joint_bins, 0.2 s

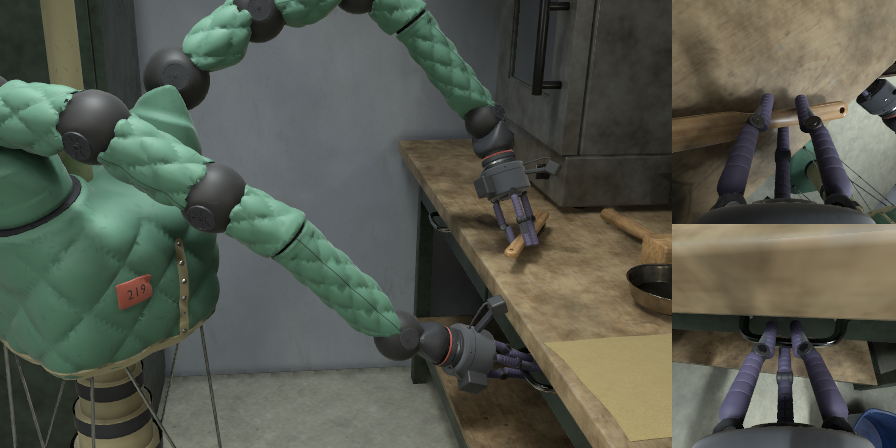R joints -23 103 17 26 128 25 -6, 669 358 700, 53 76 -37, 83 -39 40, 19. L joints 47 38 12 78 37 31 139, 554 555 834, 52 -20 -83, 51 -71 49, 30. Torso joints 216. Camera 1117 -668 1344, -60 72 -34, 77 64 0

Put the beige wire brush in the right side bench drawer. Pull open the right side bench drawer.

128 123 134 129 131 130 124 0 128 126 128 130 127 128 129 0 128
